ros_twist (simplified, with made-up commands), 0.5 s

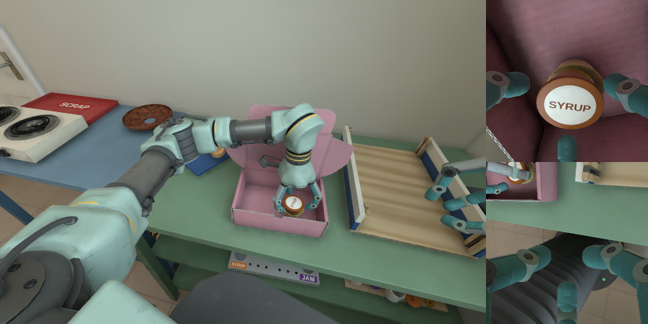R 446 -165 250, 3 44 -90, -25 -87 -44, 31, tips 0 -24 147, 20 12 147, -20 12 147. L 487 83 63, -5 -11 -99, 85 52 -10, 69, tips 0 42 146, 37 -21 146, -36 -21 146. Base. Head 28 42. Camera 101 38 541, 65 35 -67, 47 -88 0

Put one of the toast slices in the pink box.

right_twist: {linear: {x: 0.000, y: -0.001, z: 0.000}, angular: {x: 0.00, y: 0.00, z: 0.00}}
right_gripper: {position: 0.032}
right_thumb: {thumb_x: 0.000, thumb_y: 0.000, thumb_z: 0.000}
right_index: {index_x: 0.000, index_y: 0.000, index_z: 0.000}
right_middle: {middle_x: 0.000, middle_y: 0.000, middle_z: 0.000}
left_twist: {linear: {x: -0.063, y: 0.136, z: 0.086}, angular: {x: 0.01, y: 0.02, z: 0.15}}
left_gripper: {position: 0.080}
left_thumb: {thumb_x: 0.000, thumb_y: 0.011, thumb_z: 0.000}
left_index: {index_x: 0.009, index_y: -0.006, index_z: 0.000}
left_middle: {middle_x: -0.011, middle_y: -0.006, middle_z: 0.000}
cmd_vel: {linear: {x: 0.000, y: 0.000}, angular: {z: 0.000}}
head: {pan: 0.00, tilt: 0.00}
